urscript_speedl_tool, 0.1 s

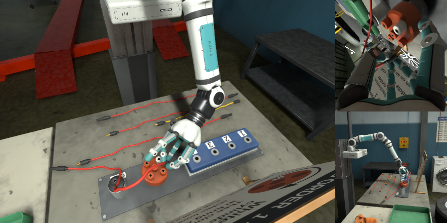R 11 485 214, -53 52 -67, 78 0 -63, 8, tips 0 -13 144, 89 -29 145, 7 10 145, -7 10 144, -89 -29 145. Base. Camera 637, 2 75 66, 100 -2 0

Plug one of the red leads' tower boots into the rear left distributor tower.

speedl(in_tool([0.000, 0.000, 0.000, 0.00, 0.00, 0.00]), a=5)
rq_move(255)
set_thumb([0.000, 0.000, 0.000])
set_index([0.000, 0.000, 0.000])
set_middle([0.000, 0.000, 0.000])
set_ring([0.000, 0.000, 0.000])
set_little([0.000, 0.000, 0.000])
set_base([0.000, 0.000, 0.00])
